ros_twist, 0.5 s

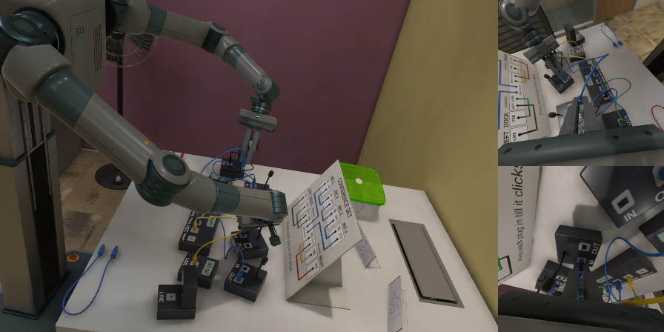R 638 -8 71, -26 52 -81, -90 -45 0, 11. L 588 176 221, -10 -56 -82, -98 18 0, 11. Base. Camera 665 -1091 949, -4 86 -51, 98 14 15

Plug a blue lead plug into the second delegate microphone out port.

right_twist: {linear: {x: -0.001, y: 0.000, z: -0.008}, angular: {x: 0.00, y: 0.00, z: 0.00}}
right_gripper: {position: 0.000}
left_twist: {linear: {x: 0.001, y: 0.000, z: 0.000}, angular: {x: 0.00, y: 0.00, z: 0.00}}
left_gripper: {position: 0.000}
cmd_vel: {linear: {x: 0.000, y: 0.000}, angular: {z: 0.000}}
